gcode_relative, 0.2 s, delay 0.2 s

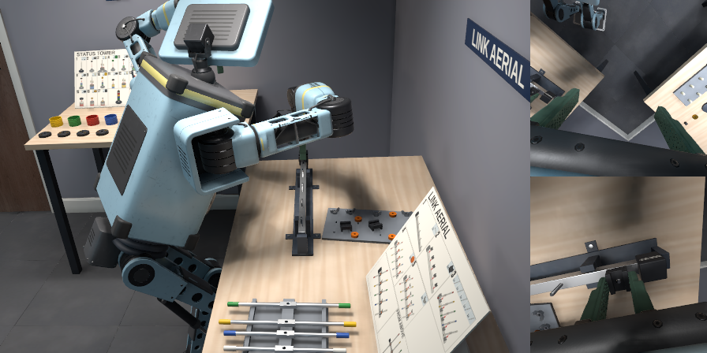R 463 35 866, 0 0 -100, 49 87 0, 29. L 290 356 1136, 0 0 -100, 0 100 0, 110. Base. Camera -307 -1402 1628, 35 82 -46, 90 -43 -7

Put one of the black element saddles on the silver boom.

T1 G91 G1 X0.0 Y-1.0 Z-12.5 A0.0 B0.0 C0.0 S0.0
